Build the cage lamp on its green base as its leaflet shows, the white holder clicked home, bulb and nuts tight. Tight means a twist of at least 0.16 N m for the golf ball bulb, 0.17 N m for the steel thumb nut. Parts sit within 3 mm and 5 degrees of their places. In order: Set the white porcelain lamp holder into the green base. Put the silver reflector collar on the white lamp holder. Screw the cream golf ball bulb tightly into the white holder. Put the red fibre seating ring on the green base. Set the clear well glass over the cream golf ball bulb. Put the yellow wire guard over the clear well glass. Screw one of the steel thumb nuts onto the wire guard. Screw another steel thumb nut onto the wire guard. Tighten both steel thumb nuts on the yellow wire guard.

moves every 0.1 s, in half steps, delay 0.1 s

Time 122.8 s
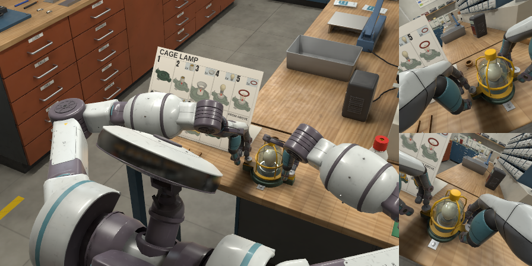C537 R568748520485599508546499589028t522536653i534580654m510589657e637704401 L530749539516598493455500411026t521464653i534414655m509421654e397712540

R534506531t499499500 L550502522i499510499e542500508
R486504550i498493499m500499500 L506502536i500504500m500503499e500500500
R451500542i499498500m500501501 L462500535i500501500e454500492
R447498500 L440500506i500499500m500501500
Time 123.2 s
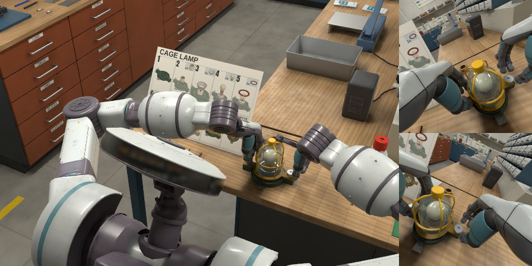C537 R575748522484598508546501589024t520535653i534580655m509579654e638705400 L540749540514599492454499411027t523467654i534421655m509419654e406712541

R468498465t507507500i500501500m500501500 L448500479t496493498
R514500450 L496500458
R550502456t501501500 L544500460t500499500
R553504493m499490497 L563502489t500501500i500507499e561496513
